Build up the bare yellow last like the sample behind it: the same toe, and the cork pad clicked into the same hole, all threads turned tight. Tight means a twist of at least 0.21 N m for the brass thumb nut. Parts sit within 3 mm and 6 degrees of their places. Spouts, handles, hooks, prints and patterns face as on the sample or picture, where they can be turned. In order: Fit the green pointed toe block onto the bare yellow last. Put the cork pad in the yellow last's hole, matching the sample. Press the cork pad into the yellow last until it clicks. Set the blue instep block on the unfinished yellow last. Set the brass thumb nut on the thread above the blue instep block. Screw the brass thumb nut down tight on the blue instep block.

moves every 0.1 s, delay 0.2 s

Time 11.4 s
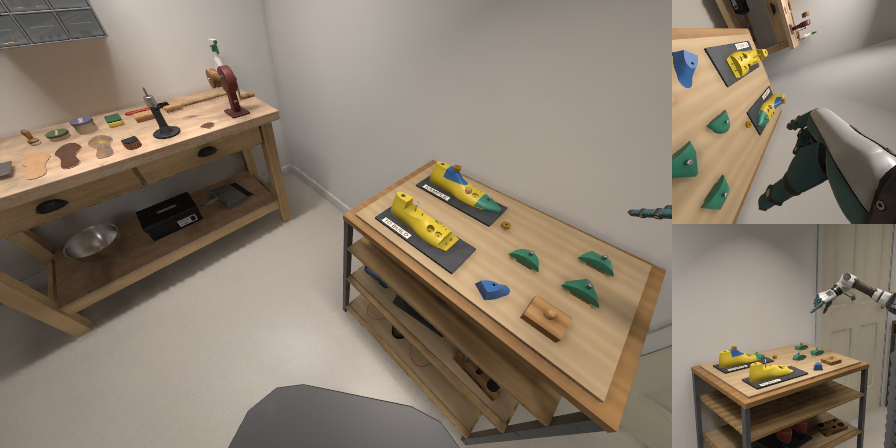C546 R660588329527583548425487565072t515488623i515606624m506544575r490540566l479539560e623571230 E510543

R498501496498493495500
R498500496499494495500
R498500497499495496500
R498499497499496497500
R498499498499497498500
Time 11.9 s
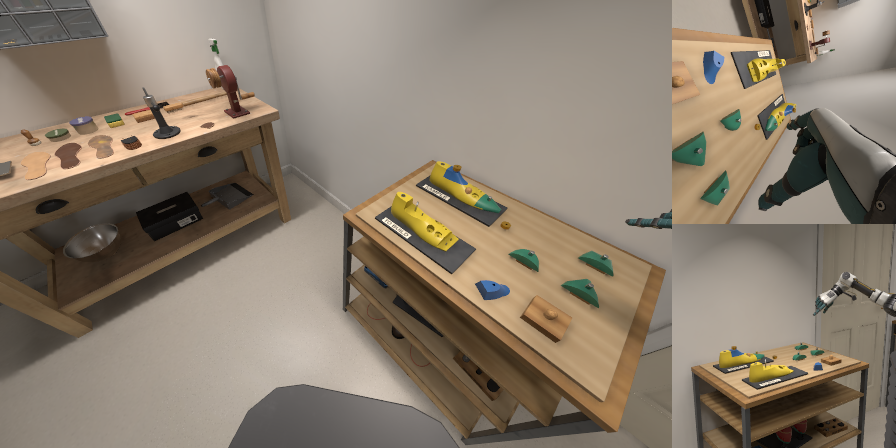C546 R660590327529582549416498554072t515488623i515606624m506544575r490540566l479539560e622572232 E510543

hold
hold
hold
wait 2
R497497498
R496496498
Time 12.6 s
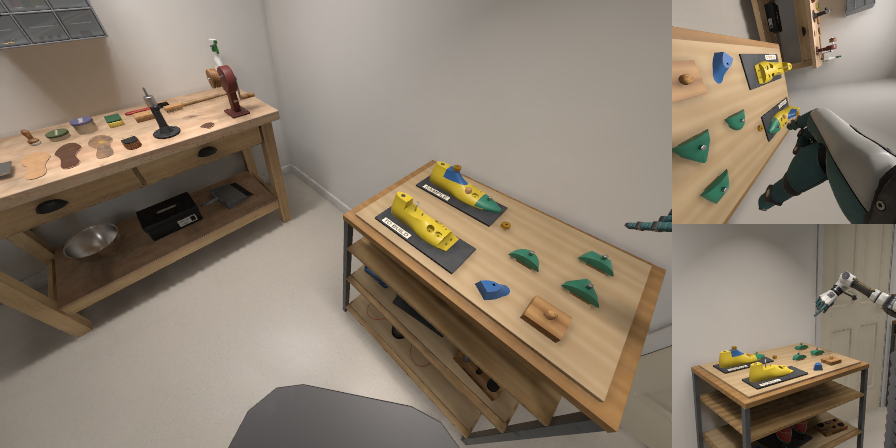C546 R660590326529582549414500551072t515488623i515606624m506544575r490540566l479539560e622573233 E510543

hold
hold
hold
R498511498t500509502i500492502
R498526497t500512501i500489501
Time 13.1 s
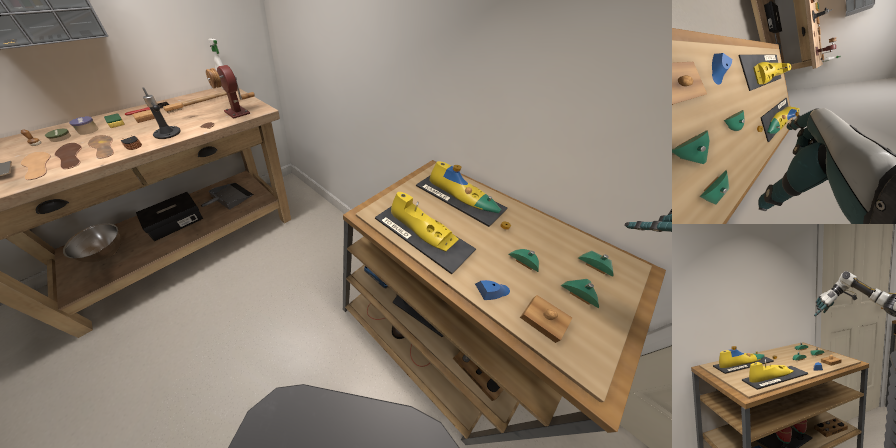C546 R659589326529582549414500551072t515488623i515606624m506544575r490540566l479539560e622572232 E510543

R498543496500499500500t500513501i500487501
R498553497t500511500i500489500
R498558497t500511500i500488500
R498558498t500512500i500488500
R499549500t500511500i500488500
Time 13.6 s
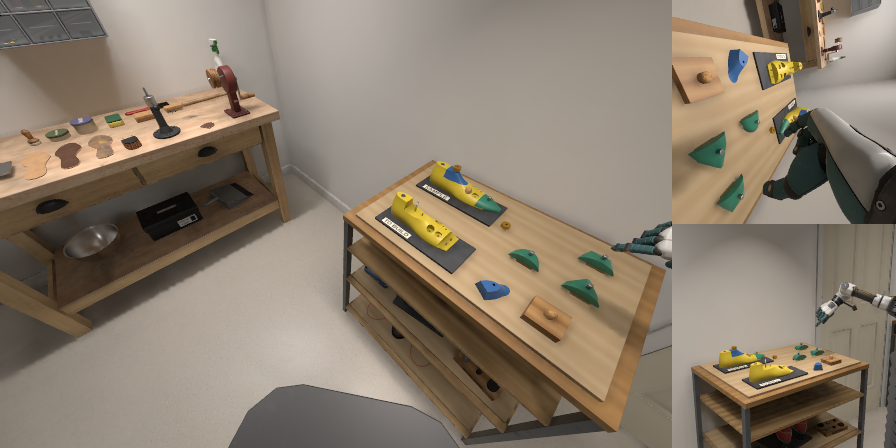C546 R659611325528582550413500550044t515506625i515587626m506544575r490540566l479539560e621577228 E510543

R500537503t500510500i500488500
R499519503t500509500i500488500
Rt500509500i500495500
Rt500505500i500498500
Rt501511498i501487497m500500499r500500499l500500499
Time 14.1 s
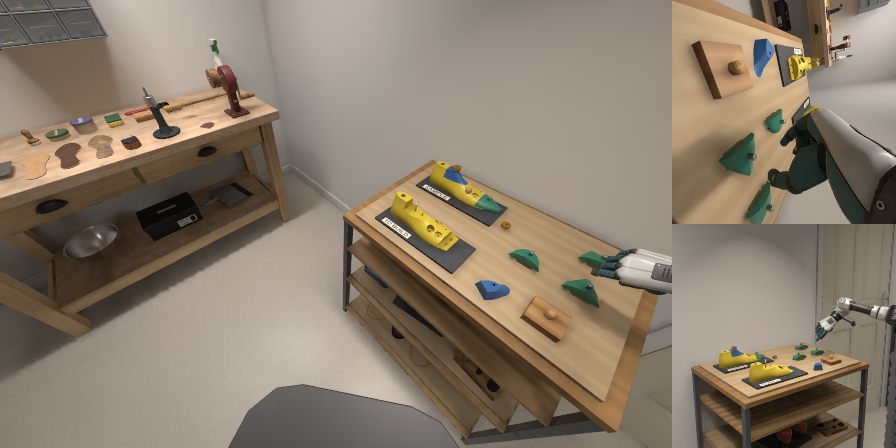C546 R659627326528582550413500550022t515520625i516570626m506544574r490540566l479539560e618585230 E510543

Rt500503500i500497500m501500500r500499500
R499498499t501512497i501488497m500500499r500500499l500500499
R499500499t499498500i499505501m500500501r500500501l500500501
R501508501501500500500
R502518503
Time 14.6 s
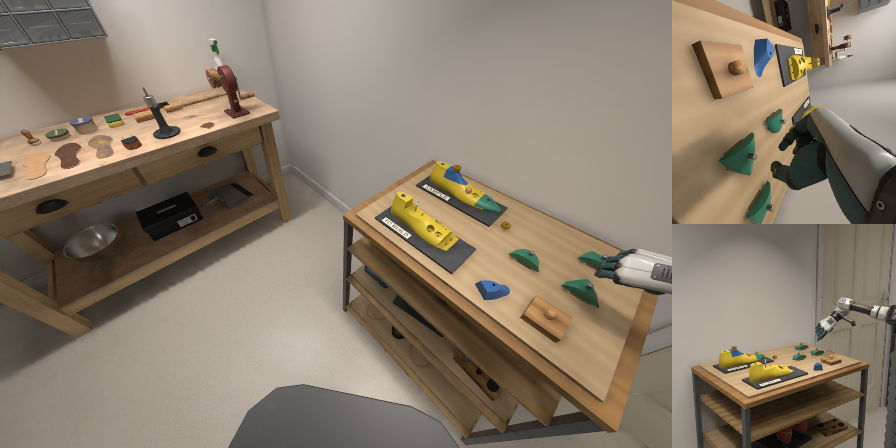C546 R659627326529582549413500550005t516532623i516560624m506544574r490540566l479539559e618585231 E510543

R503527505t500498501
R503529505r500500499l500500499
R502524505m500500499
R501517504
R500507501
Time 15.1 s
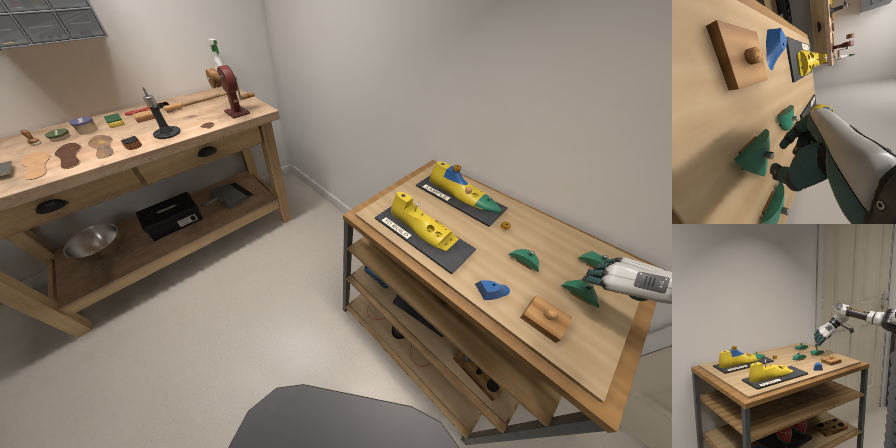C546 R661640328528582550413499550013t515527624i515567625m506544575r490540566l479539559e614591239 E510543

R499501499
hold
Rt500505500i500496500
R498498499
Rt500505500i500496500
Rt500505500i500495500
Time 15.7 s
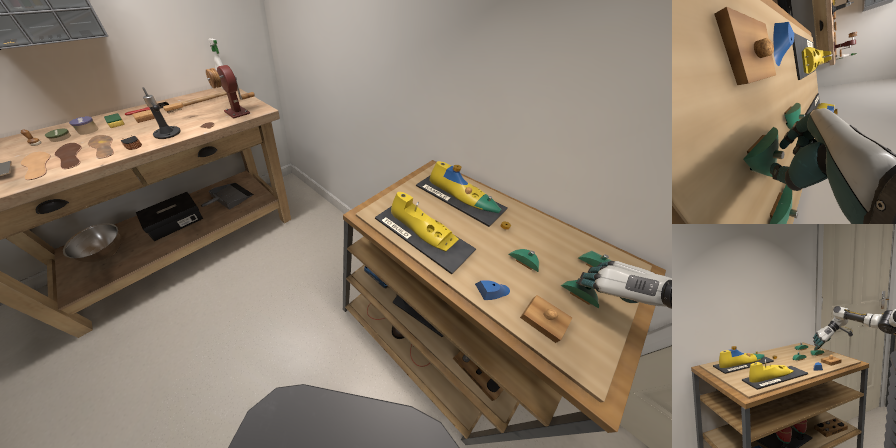C546 R662642329528582550413500550012t515528624i515566625m506544574r490540566l478539559e613592241 E510543

Rt500504500
Rt500505500i501495500
Rt500505500i501495500
Rt500503499i500497499
Rt501507497i501493497m500500498r500500498l500500498
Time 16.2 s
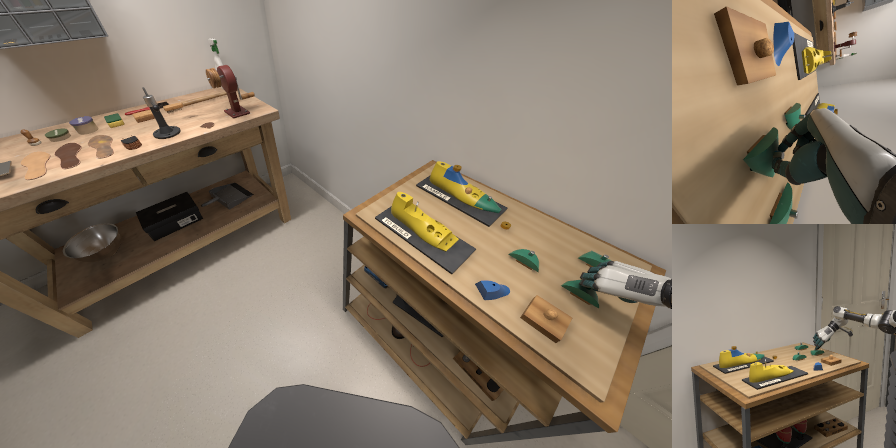C546 R662642329528582550413500550002t515535625i516560626m506544574r490540566l478539559e613592241 E510543

Rt501508497i501492497m500500497r500500497l501500497
Rt501509497i502491497m500500497r500500497
Rm500500497r500500497l501501497
Rm500500497r500500497
Rm500500497r500500497l500500498
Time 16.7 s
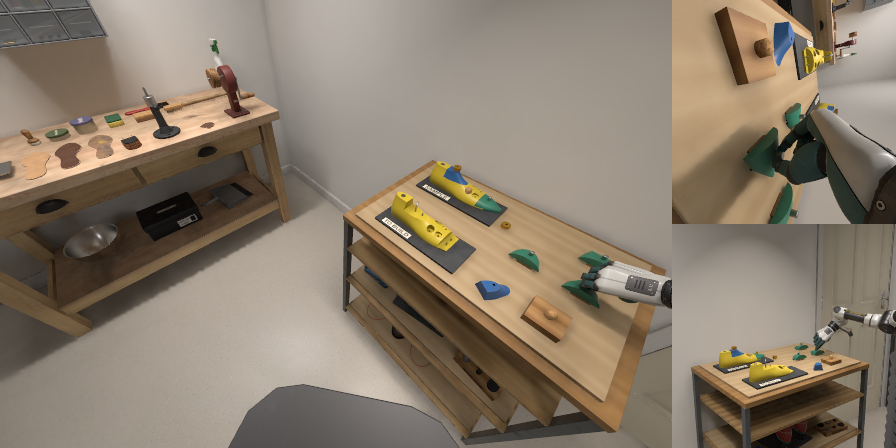C546 R662642329528582550413500550000t515536624i516558625m506544571r490540563l479539557e613592241 E510543

Rm500500497r500500497l500500498
R498496499500501500500
R496489500500502500500m500500497r500501497l500501498
R492482503500504500500
R482478508500510500500m500500497
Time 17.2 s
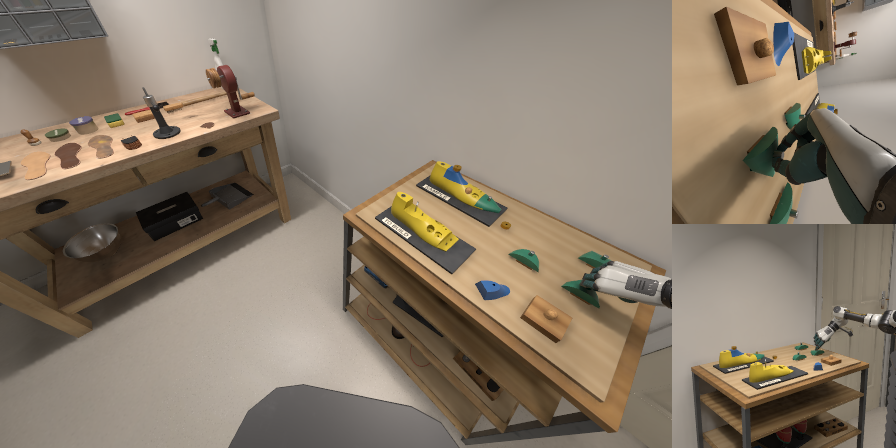C546 R661642329529582550414499550000t516536624i517558625m507544567r491540559l479540553e613592240 E510543

R472479512500515500500m500501498r499501499l500501499
R464481516500519500500
R463483518500520500500
R462486519501520500500m500500499r500502499
R463487519501520500500
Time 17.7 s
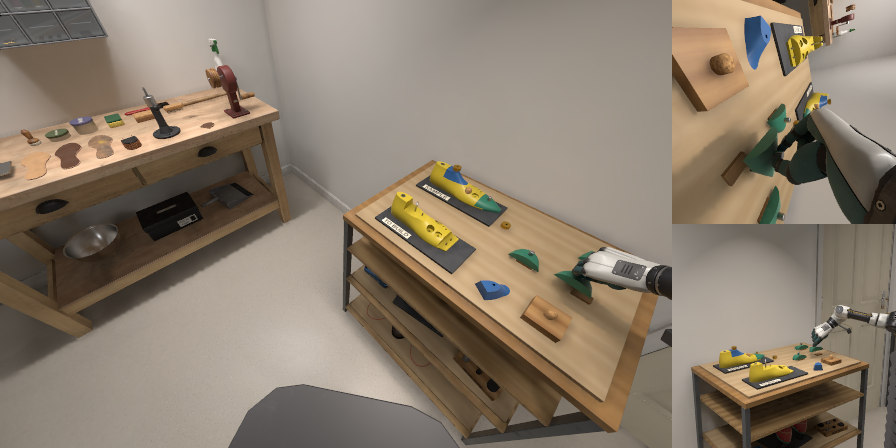C546 R651633335539582542427500568001t516536624i517558625m507545563r490542556l478541551e612596230 E510543

R464488519501521500500
R465488519500521500500
R465490518500521499500
R465490518500520499500
R465491518500520499500
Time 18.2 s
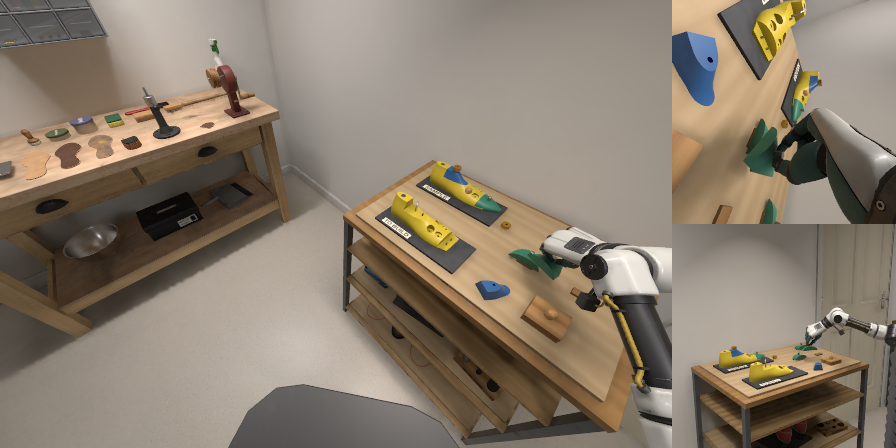C546 R634628343550582527454499589000t516536624i517558625m507545563r490543556l478542551e596613241 E510543

R466491518500520499500
R466492518500521499500
R466493518500521499500
R465493518500521499500
R465494518499521499500
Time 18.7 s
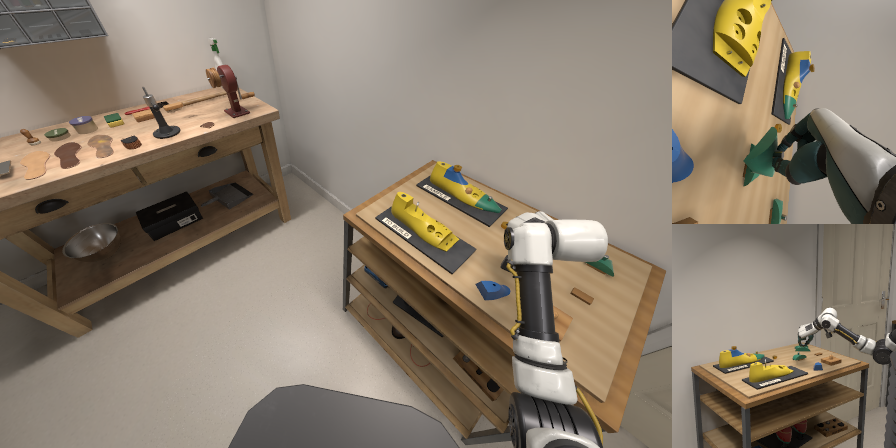C546 R620625351556582511483499599000t516536624i517558625m507545563r490543556l478542551e574621258 E510543

R466495518499520499500
R466496518500520499500
R466498518500520499500
R466500518500520500500
R467504518500520500500
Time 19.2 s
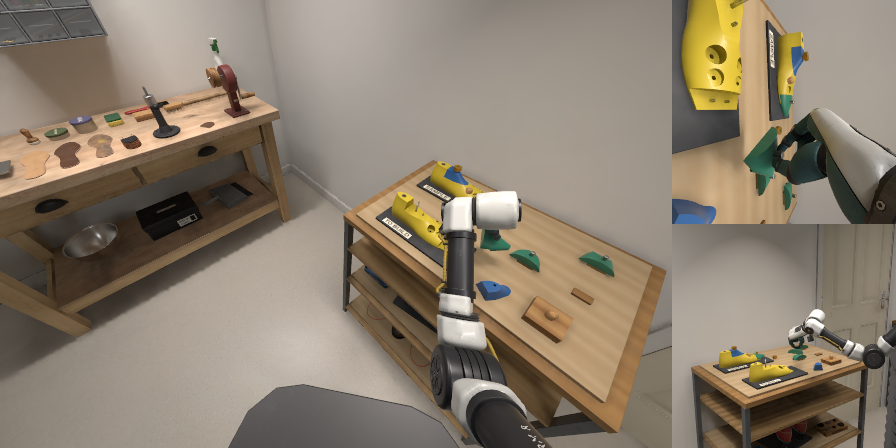C546 R602623361556582488522499598000t516536624i517558625m507545563r490543556l478542551e545615277 E510543

R469509517501518499500t502509498
R477516512500513499500
R488519506500507499500
R496514501500503500500
hold
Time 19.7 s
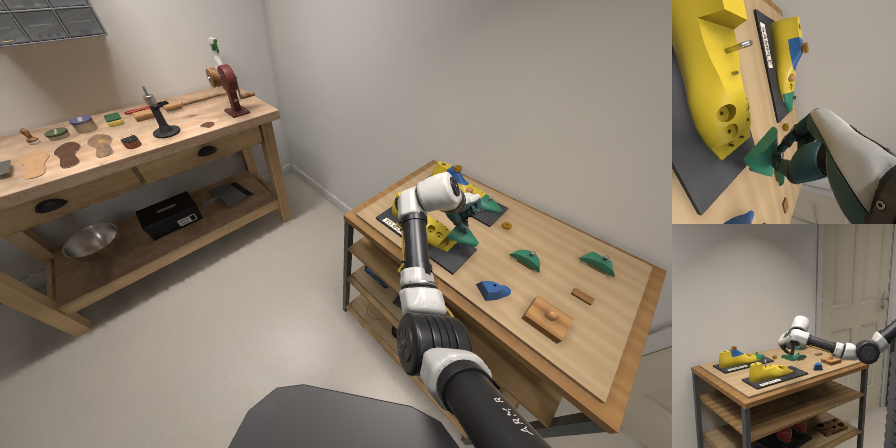C546 R589627368551582473547499588000t516536625i517558625m507545563r490543556l478542551e537608285 E510543

hold
hold
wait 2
R500498499
hold
hold
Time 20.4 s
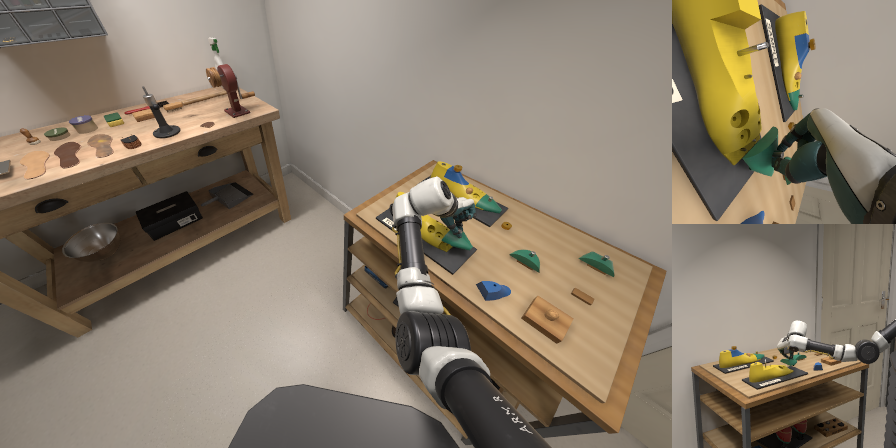C546 R588631368551582472549499587000t517536625i517558625m507545563r490543556l478542551e537608285 E510543

hold
R499503500498500499500
R499508500497500498500
R499511501
R498512501499501499500
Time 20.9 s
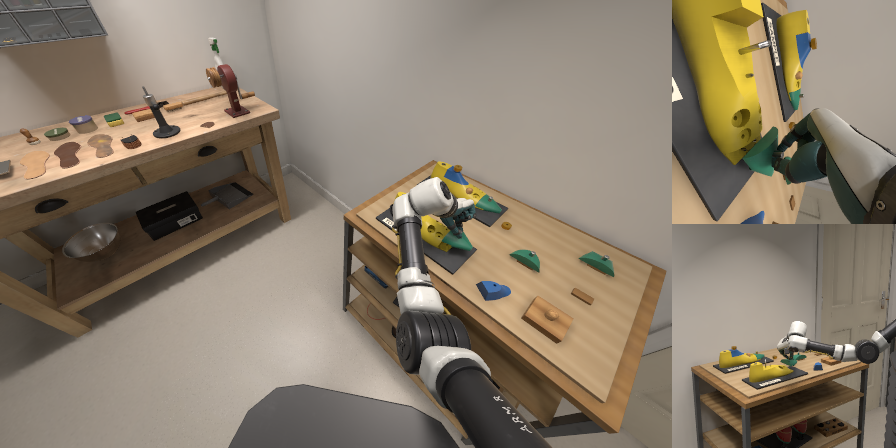C546 R588632368551581470549501587000t517536625i517558625m507545563r490543556l478542551e537608285 E510543

R498510500
R498507500
R498505499
R498505499
R499503499
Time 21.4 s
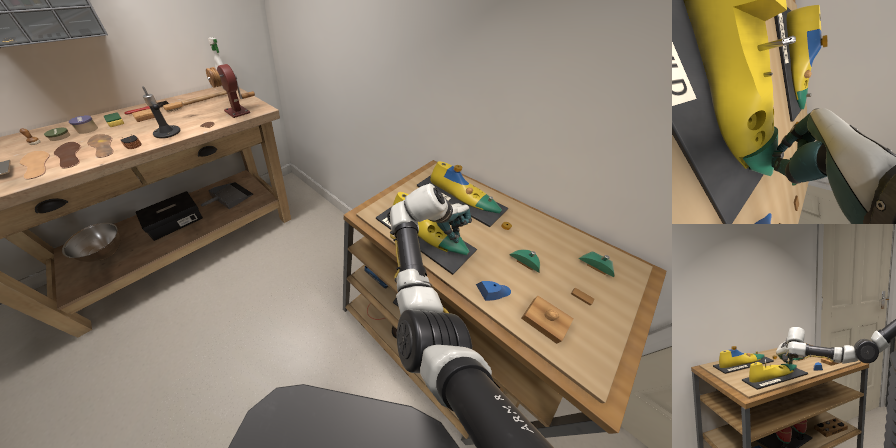C546 R588638369552580469550501586000t517536625i517558625m507545563r490543556l478542551e537607285 E510543

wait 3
Rt500504499i500496499
Rt501500500i500499500
Rt500498500i500502500
Rt500496500i500504500
Rt500493500i500506500m500500502r500499502l500499501
Rt499495500i499504500m500497504r500496503l500499504
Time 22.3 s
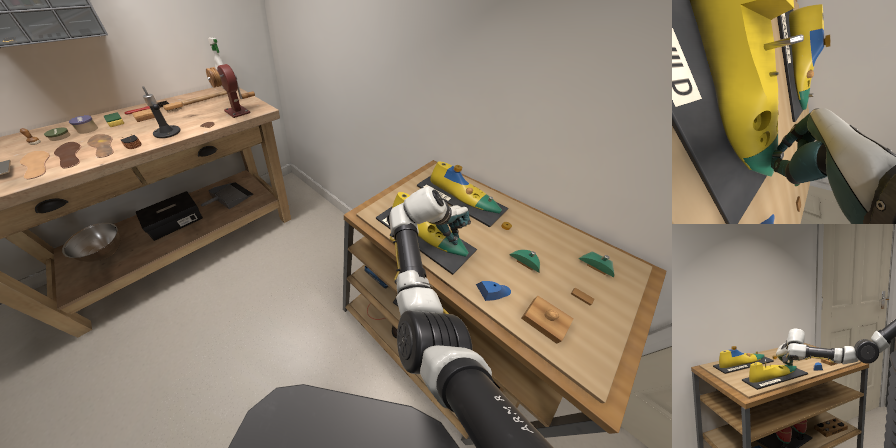C546 R588639369552580469550501587003t517534625i516560626m507545562r490543556l478542551e538608285 E510543

Rm500499507r500499505l500499503
Ri499500500m500499504r500499503l501499505
R499494499t499493500i499507500m500501507r500501505l500500503
R499486499l500500503
R503479492500497500500r500501503l500500502
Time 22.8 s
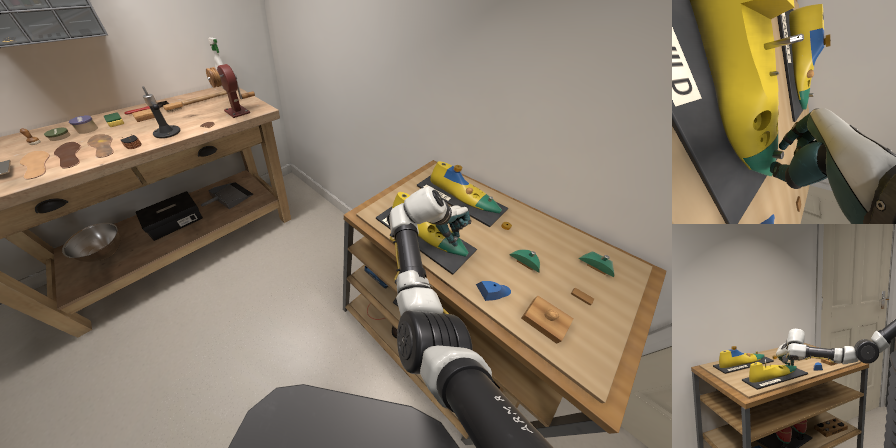C546 R588639369552580469550501587010t516529625i515565626m507543569r490541561l478540556e538608285 E510543

R510477479500493499500r500500502
R518480464500488499500
R523484455500486499500r500499501l501499501
R526487451500484499500r500499501
R527490450500484498500
